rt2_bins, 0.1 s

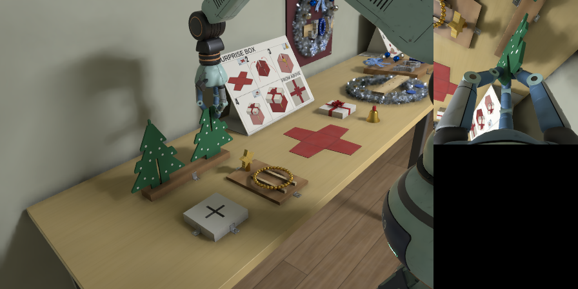R 481 -342 940, 4 -2 -100, 80 -60 4, 1, tips 0 -12 146, 5 5 146, -6 5 145. Base. Camera 273 562 1309, 20 -87 -46, -98 -18 -10

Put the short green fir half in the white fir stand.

0 128 128 136 128 128 128 240 128 128 128 128 128 128 128 128 128 128 128 128
